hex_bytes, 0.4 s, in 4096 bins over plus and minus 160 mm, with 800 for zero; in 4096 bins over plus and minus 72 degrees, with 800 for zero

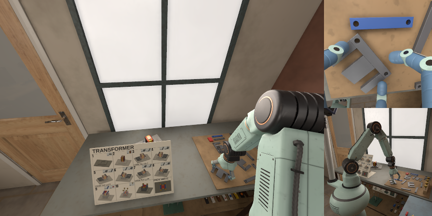R 391 695 373, 16 98 13, 93 -11 -34, 72, tips 0 -56 146, 23 14 143, -38 31 147. Base. Camera 734, 0 54 84, 100 0 0

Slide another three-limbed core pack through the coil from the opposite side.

8DB61562D7FE80081598B800800800800800800800800800800800800
